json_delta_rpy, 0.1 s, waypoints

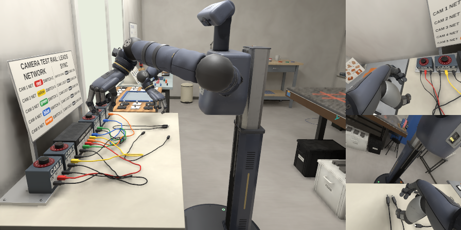R 332 -268 105, -4 -6 -100, -80 60 -1, 34, tips 15 22 124, 24 71 125, 6 71 125, -10 41 66, -21 39 59. L 495 361 301, 5 -6 -100, -82 -58 0, 33, tips 15 -22 124, 23 -71 125, 6 -71 125, -10 -40 66, -22 -39 59. Base. Camera 280 1162 544, -2 -95 -31, -100 1 1

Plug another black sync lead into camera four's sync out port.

{"right": {"position": {"x": -14.8, "y": 16.1, "z": -13.8}, "rotation": {"roll": 0.5, "pitch": 0.1, "yaw": -22.3}, "thumb": {"thumb_x": -0.7, "thumb_y": 0.3, "thumb_z": 0.1}, "index": {"index_x": 0.9, "index_y": 0.1, "index_z": -0.3}, "middle": {"middle_x": 0.0, "middle_y": -0.1, "middle_z": 0.0}, "ring": {"ring_x": -0.1, "ring_y": 0.5, "ring_z": -0.6}, "little": {"little_x": -0.6, "little_y": 0.1, "little_z": -0.3}}, "left": {"position": {"x": -0.8, "y": -0.9, "z": 0.2}, "grip": 0.34, "thumb": {"thumb_x": 0.2, "thumb_y": 0.0, "thumb_z": 0.6}, "index": {"index_x": 0.2, "index_y": 0.6, "index_z": 0.2}, "middle": {"middle_x": 0.4, "middle_y": 0.1, "middle_z": -0.1}, "ring": {"ring_x": 0.0, "ring_y": -0.1, "ring_z": -0.4}, "little": {"little_x": 0.5, "little_y": -0.1, "little_z": -0.9}}}
